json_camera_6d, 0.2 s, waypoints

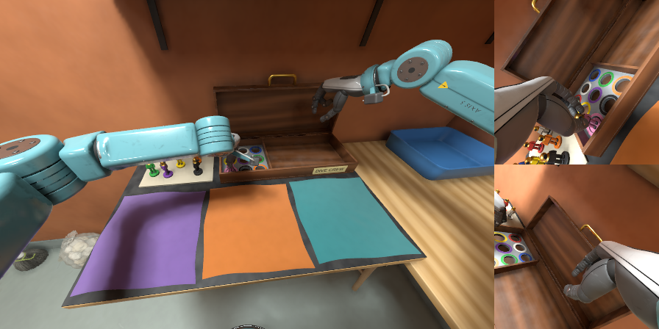R 218 -154 499, -16 53 83, -52 -76 38, 11, tips 15 28 124, 16 65 125, 7 44 74. L -51 -13 538, -9 61 79, -13 78 -61, 14, tips 15 -32 124, 21 -58 125, 4 -63 125. Base. Head -3 43. Camera 426, 0 -73 -68
{"right": {"position": [0.218, -0.154, 0.499], "rotation": [-0.838, 0.373, -0.399, -0.522, -0.762, 0.383], "gripper": 0.011, "thumb": [0.015, 0.028, 0.124], "index": [0.016, 0.065, 0.125], "middle": [0.007, 0.044, 0.074]}, "left": {"position": [-0.051, -0.013, 0.538], "rotation": [0.987, 0.160, -0.010, -0.133, 0.779, -0.613], "gripper": 0.014, "thumb": [0.015, -0.032, 0.124], "index": [0.021, -0.058, 0.125], "middle": [0.004, -0.063, 0.125]}, "base": [0.000, 0.000, 0.000], "head": [-0.051, 0.750]}

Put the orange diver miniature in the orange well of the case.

{"right": {"position": [0.218, -0.154, 0.499], "rotation": [-0.838, 0.373, -0.399, -0.522, -0.762, 0.383], "gripper": 0.011, "thumb": [0.015, 0.028, 0.124], "index": [0.015, 0.064, 0.125], "middle": [0.007, 0.044, 0.073]}, "left": {"position": [-0.051, -0.013, 0.538], "rotation": [0.987, 0.160, -0.010, -0.133, 0.779, -0.613], "gripper": 0.027, "thumb": [0.015, -0.026, 0.124], "index": [0.021, -0.068, 0.125], "middle": [0.004, -0.068, 0.125]}, "base": [0.000, 0.000, 0.000], "head": [-0.051, 0.747]}
